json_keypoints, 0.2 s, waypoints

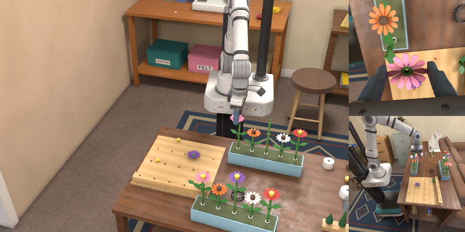R 519 55 262, -1 0 -100, 99 -16 -1, 58. Base. Camera 1943 80 1279, -80 -16 -58, -18 98 -3
{"arm": {"points": [520.3, 54.9, 382.0, 480.8, 61.3, 262.4, 557.6, 49.0, 261.7]}, "base": [0.0, 0.0, 0.000]}

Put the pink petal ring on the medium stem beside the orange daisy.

{"arm": {"points": [518.0, 61.2, 383.1, 479.8, 67.7, 263.5, 554.0, 55.2, 262.8]}}
